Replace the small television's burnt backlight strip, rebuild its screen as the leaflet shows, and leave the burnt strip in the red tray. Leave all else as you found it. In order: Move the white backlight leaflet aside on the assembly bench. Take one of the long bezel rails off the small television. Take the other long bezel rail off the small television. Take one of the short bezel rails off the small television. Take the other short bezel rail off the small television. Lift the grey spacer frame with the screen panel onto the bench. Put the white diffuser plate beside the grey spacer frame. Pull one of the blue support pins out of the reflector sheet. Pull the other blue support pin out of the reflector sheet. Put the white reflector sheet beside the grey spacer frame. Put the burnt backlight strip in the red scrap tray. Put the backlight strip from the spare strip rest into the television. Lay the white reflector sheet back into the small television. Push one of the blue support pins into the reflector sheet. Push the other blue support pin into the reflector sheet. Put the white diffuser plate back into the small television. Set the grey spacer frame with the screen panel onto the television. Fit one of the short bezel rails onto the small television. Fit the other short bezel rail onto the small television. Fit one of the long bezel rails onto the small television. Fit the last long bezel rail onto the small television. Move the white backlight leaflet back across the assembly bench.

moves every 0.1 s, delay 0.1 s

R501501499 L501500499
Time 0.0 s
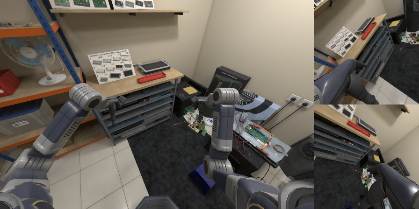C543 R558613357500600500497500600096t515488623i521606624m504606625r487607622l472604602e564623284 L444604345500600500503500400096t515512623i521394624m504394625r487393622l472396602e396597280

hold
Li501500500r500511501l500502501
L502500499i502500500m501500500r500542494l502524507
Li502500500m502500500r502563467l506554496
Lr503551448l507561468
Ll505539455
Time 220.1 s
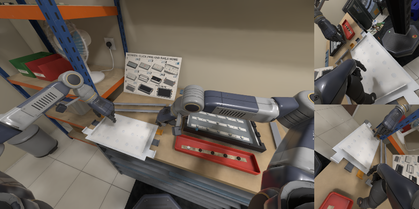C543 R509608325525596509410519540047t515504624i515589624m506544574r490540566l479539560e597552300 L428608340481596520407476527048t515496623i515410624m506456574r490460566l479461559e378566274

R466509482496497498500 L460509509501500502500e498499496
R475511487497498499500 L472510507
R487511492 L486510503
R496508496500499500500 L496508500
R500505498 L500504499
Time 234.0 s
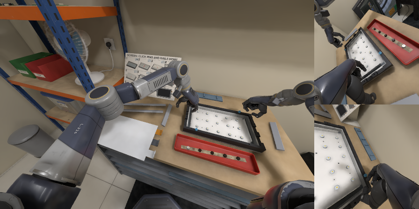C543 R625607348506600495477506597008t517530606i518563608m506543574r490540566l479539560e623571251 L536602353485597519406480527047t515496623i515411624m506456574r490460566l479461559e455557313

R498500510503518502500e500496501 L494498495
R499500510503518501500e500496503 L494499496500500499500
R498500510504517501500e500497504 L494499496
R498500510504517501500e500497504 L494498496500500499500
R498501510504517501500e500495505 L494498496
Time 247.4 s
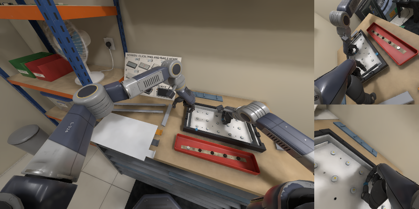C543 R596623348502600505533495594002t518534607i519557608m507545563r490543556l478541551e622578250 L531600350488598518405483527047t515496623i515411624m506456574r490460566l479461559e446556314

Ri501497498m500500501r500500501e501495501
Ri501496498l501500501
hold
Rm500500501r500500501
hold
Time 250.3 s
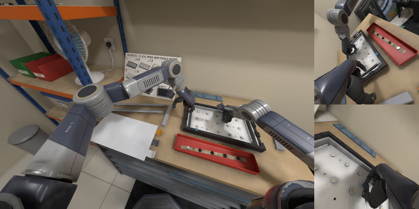C543 R596621349502600505533495594000t518537606i519554607m507545566r490543558l478541553e622576250 L531600350488598518405483527047t515496623i515411624m506456574r490460566l479461559e447556314

hold
Ri500501501m500500502r500500502l500500502
R499501499m500500502r500500502
R500502499m500500502l500500502
R500503499m500500502r500499503
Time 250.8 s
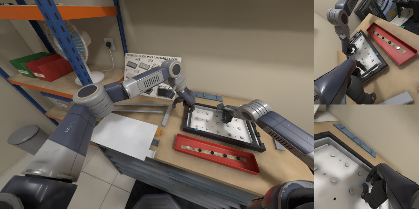C543 R595621349502600505533495594001t518535606i518559608m507543570r490541563l478540557e622576250 L531600350488598518405483527047t515496623i515411624m506456574r490460566l479461559e447556314

R500504499m499500502r500499501
Rm499500502r500499501l501500501
Rm500500502l501499502
Rt500504500i501495500
hold
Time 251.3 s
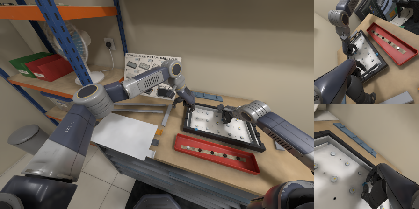C543 R596622349502600505533495594001t518535606i519559608m506543573r490540566l479540559e622577250 L531600350488598518405483527047t515496623i515411624m506456574r490460566l479461559e447556314

Ri500495500
Rt500499499i500498498
Rt501504497i501494496m500500499r500501498l500500498
Rt501509494i502490493m500500497r500500497
Rt501512494i502488493l501500497
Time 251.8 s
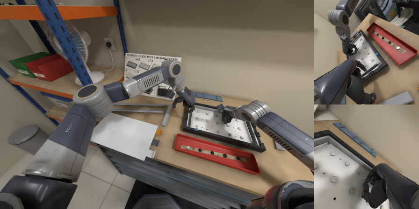C543 R596622349502600505533495594000t518536606i519556608m507543574r490540566l479539560e622577250 L531600350488598518405483527047t515496623i515411624m506456574r490460566l479461559e447556314

Rm500500497r500500497
Rt501512493m500500497r500500497l501501497
R499502499i501487492m500500497r500500497
R499503499m500500497r500500497l500500498
R499505499m500500497r500500497l500500498
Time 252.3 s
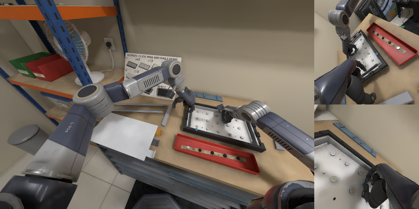C543 R596622349502600505533495594000t518537606i520556609m507543569r491540561l479540555e622577250 L531600350488598518405483527047t515496623i515411624m506456574r490460566l479461559e446556314

R499506499
R499508499m500500497r499501498l500501498
R499508499
R499508498
R499509498t502511494m500501499r500501499l500501499
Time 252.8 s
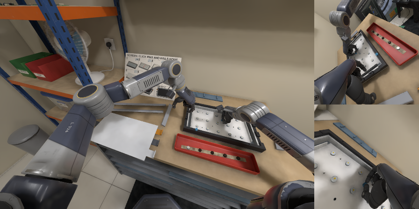C543 R596623349502600506533494594000t518537605i519556608m507543564r490541558l479541552e622578250 L531600350488598518405483527047t515496623i515411624m506456574r490460566l479461559e447556314

hold
hold
Rt501512495m500501499r500501499l500500499
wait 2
R499503498
R498496498
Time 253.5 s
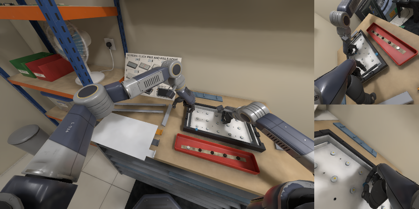C543 R596623349502600506533494594000t518537605i519556608m507545562r490542556l478542551e622578250 L532600350488598518405483527047t515496623i515411624m506456574r490460566l479461559e447556315

R496483497
R493470496t501509495i502490493r500501500e503481504
R482468491t500499500i499503501m500500501r500500501l500500501e503479506
R471476487t500492501i498510502m500499505r500500503l500499504e501485509
R463485483t500490503i498512502m500499506r500499503l500499503e500489511
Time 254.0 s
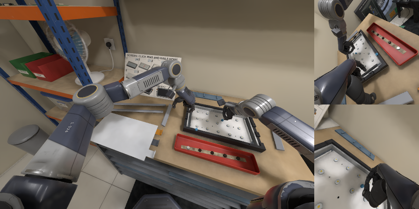C543 R591612346502600505533494594000t518540605i519552606m507545563r490542557l478542551e623572251 L531600350488598518405483527047t515496623i515411624m506456574r490460566l479461559e447556314

R457492481t500492502r500498507l501498505e499492515
R454497479m500500506r500499504l501500503e496496522
R453500479m500500506r500500504l500500503e495497526
R453503479r500500502l500500502e491498532
R455506480r500500502e489499535
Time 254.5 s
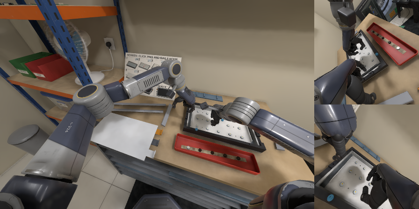C543 R567609336502600505533494594008t518531607i518563608m507544573r490541563l478540557e622569260 L531600350488598518405483527047t515496623i515411624m506456574r490460566l479461559e447556314

R459510481r500500502e486502536
R466511484r500500502l501500501e486503532
R477510489
R488508494
R495505497l500499501
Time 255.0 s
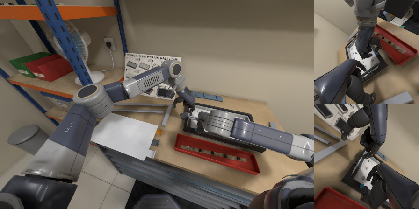C543 R550613328502600505533495594008t517531607i518563608m507544574r490541566l479540559e616570276 L531600350488598518405483527047t515496623i515411624m506456574r490460566l479461559e447556314

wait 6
R499501499
hold
hold
hold
R499503499
R499505499
